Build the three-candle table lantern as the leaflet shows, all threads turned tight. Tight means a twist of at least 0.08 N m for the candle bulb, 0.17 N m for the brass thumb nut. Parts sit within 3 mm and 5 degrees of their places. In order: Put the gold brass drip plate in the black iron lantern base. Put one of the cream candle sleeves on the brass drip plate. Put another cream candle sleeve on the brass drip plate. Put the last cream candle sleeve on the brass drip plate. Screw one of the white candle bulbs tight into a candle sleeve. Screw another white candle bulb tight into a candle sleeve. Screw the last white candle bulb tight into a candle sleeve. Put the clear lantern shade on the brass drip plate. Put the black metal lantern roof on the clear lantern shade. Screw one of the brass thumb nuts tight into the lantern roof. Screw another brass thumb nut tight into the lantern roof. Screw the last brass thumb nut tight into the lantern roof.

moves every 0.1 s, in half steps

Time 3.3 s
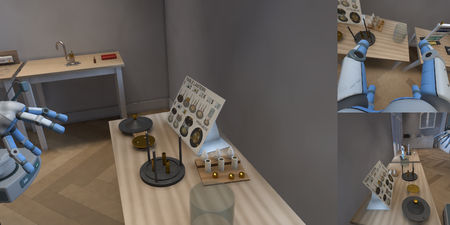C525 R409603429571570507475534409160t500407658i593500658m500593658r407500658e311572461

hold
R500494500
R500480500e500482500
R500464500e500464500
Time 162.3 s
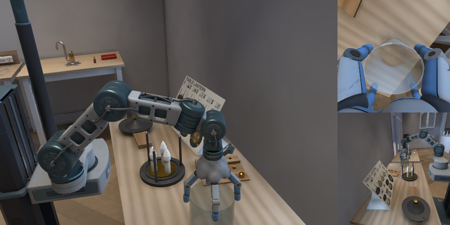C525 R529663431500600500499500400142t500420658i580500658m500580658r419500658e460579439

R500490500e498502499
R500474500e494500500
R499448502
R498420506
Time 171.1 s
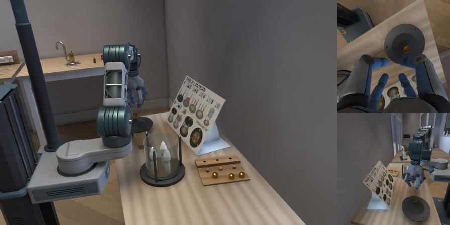C525 R450653607499600499582501557043t500469657i531500657m500531657r467500657e447571534

R468538586501442498500r502500500
R475552563503456499500r501500500
R487550534503476499500
R498540512502492501500e501522513
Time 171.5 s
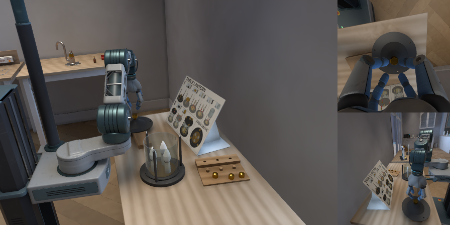C525 R446663619500600499563500578044t500469658i531500658m500531658r469500657e444579549

R502520501
R503506499
hold
hold
hold
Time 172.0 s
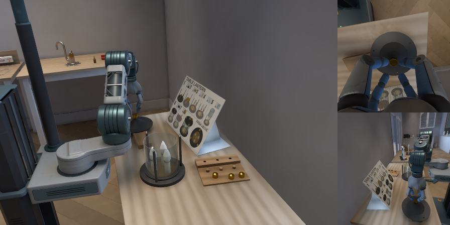C525 R446665619500600500563500578044t500469658i531500658m500531658r469500657e445580549

hold
hold
R501500498
hold
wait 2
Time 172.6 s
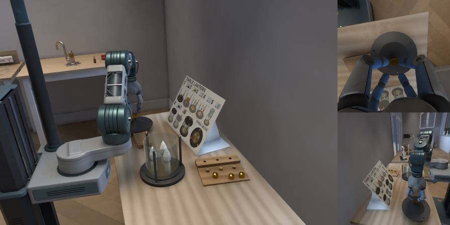C525 R446665619500600500563500577044t500469658i531500658m500531658r469500657e445580549

R500514500
R498532499500498500500
R498544499
R500544500
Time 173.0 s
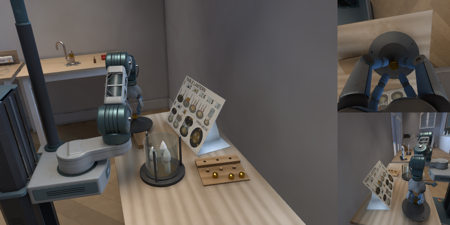C525 R446671619500600500563500578044t500469658i531500658m500531658r469500657e445582550

R500540500
R500532500
R500518500
hold
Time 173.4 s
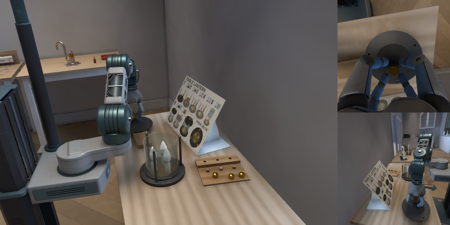C525 R446677619500600500563500578044t500469658i531500658m500531658r469500657e445584552

hold
Rt500506500i494500500m500494500r505500500
hold
Rt500506500i494500500
Rt500506500i494500500m500494500r505500500
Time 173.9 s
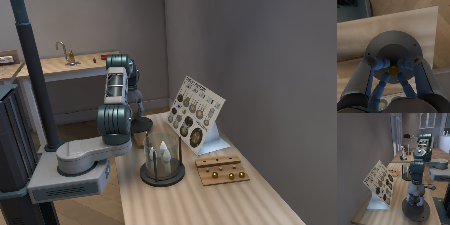C525 R446677619500600500563500578033t500474658i526500658m500526658r473500657e445584552

Rt500506500i494500500m500494500r505500500
Rt500506500i494500500r505500500
Rt500501499i499500499m500499499r505500500
Rt500504498i496500498m500496498r501500499
Rt500511495i485500493m500485493r512500494
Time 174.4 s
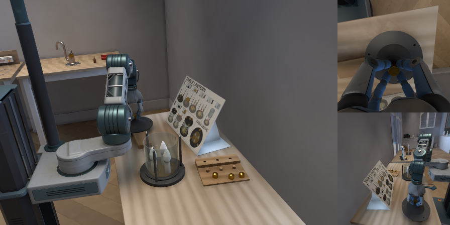C525 R446677619500600500563500578026t500478658i523500658m500523658r477500658e445584552

Rt500517491i475500487m500475487r521500488
R500496500t500516492m500477488r521500489
R500484500i477500488r520500490
R501464498t500516492i476500487m500476487r521500489
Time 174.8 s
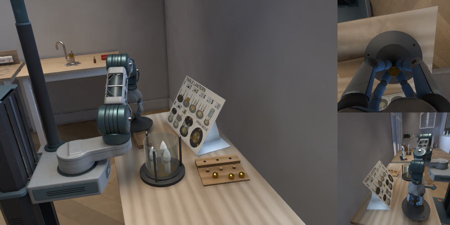C525 R446675619500600500563500578023t500480657i521500658m500522657r479500657e445584552

R501434496t500518491i473500485m500473485r524500487
R504408491t500520490i471500483m500470483r526500485
R507396481t500521489i470500482m500469482r527500484
R511396466
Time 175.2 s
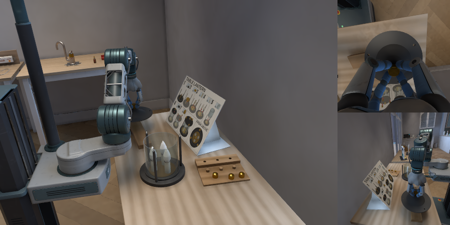C525 R447657616500600500563500578023t500480657i521500658m500522657r479500657e445577546

R518402449498502499500
R523410436
R529426421
R535442411500502500500
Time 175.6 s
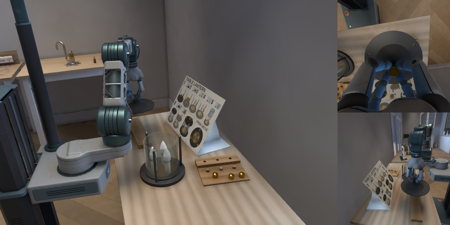C525 R452640602500600500563500577023t500480657i521500658m500522657r479500657e447568532

R538458403
R537470399
R538480397
R541484396498502499500
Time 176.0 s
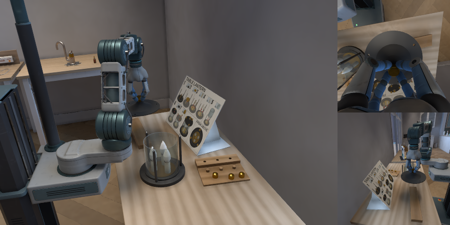C525 R460634580500600501564499577023t500480657i521500658m500522657r479500657e449561511

R541484396
R539484395497502501500
R539486395
R541486396500502500500
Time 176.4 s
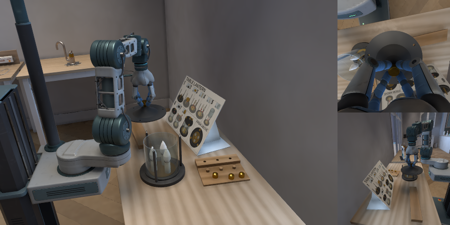C525 R469632558500600500565500576023t500480657i521500658m500522657r479500657e449558492

R540484398500502500500
R538484397
R538486397498502499500
R538486397498502499500
